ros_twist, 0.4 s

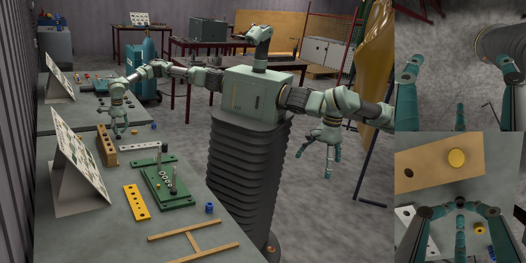R 334 -613 47, 0 0 -100, -95 -30 0, 22, tips 0 -19 147, 16 9 147, -16 10 147. L 290 402 229, 0 0 -100, 0 -100 0, 142, tips 0 82 147, 71 -41 147, -71 -41 147. Base. Camera 1349 572 753, -76 -51 -41, -58 81 7

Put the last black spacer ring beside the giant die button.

right_twist: {linear: {x: -0.001, y: 0.009, z: -0.048}, angular: {x: 0.00, y: 0.00, z: 0.00}}
right_gripper: {position: 0.043}
right_thumb: {thumb_x: 0.000, thumb_y: -0.024, thumb_z: 0.000}
right_index: {index_x: 0.019, index_y: 0.010, index_z: 0.000}
right_middle: {middle_x: -0.019, middle_y: 0.010, middle_z: 0.000}
left_twist: {linear: {x: 0.000, y: 0.000, z: 0.000}, angular: {x: 0.00, y: 0.00, z: 0.00}}
left_gripper: {position: 0.142}
left_thumb: {thumb_x: 0.000, thumb_y: 0.000, thumb_z: 0.000}
left_index: {index_x: 0.000, index_y: 0.000, index_z: 0.000}
left_middle: {middle_x: 0.000, middle_y: 0.000, middle_z: 0.000}
cmd_vel: {linear: {x: 0.000, y: 0.000}, angular: {z: 0.000}}
